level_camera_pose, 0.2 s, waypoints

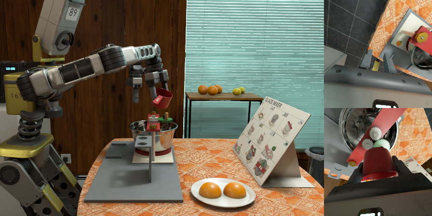R -1 205 1300, 20 98 -5, 55 -7 83, 78. L -136 253 1550, 0 100 0, 27 0 -96, 32. Base. Camera 1227, 0 19 98, 100 -1 0
R500551575520598495555493583078 L466563637500600500527500404032 B500500500

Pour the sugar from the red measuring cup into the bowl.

R513552569527596491549494587068
